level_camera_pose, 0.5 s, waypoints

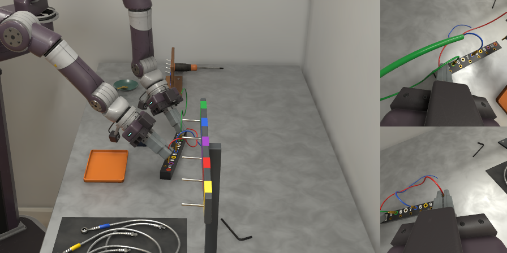R -48 872 1472, 76 61 -22, -27 0 -96, 6. L -12 909 1671, 51 69 -51, -71 1 -70, 0. Camera 952, 1 47 88, 100 -2 0
R488718618576561478473500404006 L497727668551569449429501430000

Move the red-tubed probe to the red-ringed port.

R488723618577561479474499404000 L496730668550571450429500430000
